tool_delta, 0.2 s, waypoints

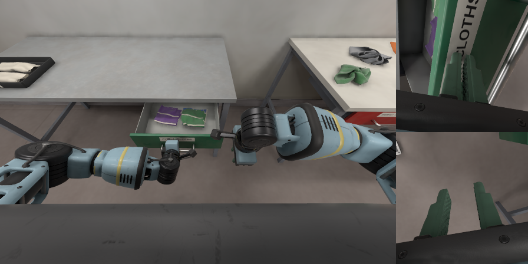R 133 448 216, 1 99 16, 0 -16 99, 30. L -102 565 339, 0 53 85, 0 85 -53, 4. Base. Head 0 55. Camera 1308, 0 82 57, 100 0 0

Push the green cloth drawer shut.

R500500500 L500485524500500500503 B500500500 E500500
